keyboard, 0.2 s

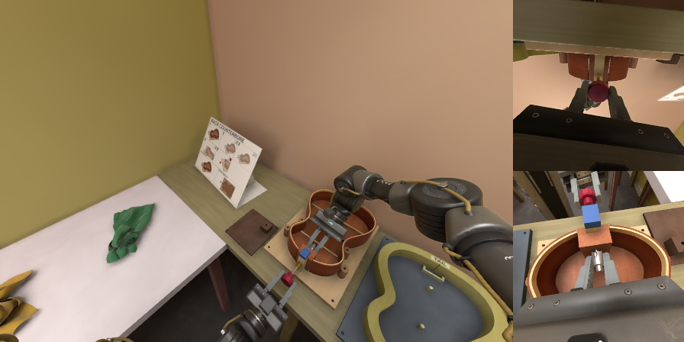R 192 621 355, -56 70 -45, -72 -14 68, 18. L 91 621 249, 69 0 73, -72 -15 68, 35. Base. Camera 1539, 0 63 78, 100 0 0

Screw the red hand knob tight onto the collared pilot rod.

R> x18 L> i16 j17 x5
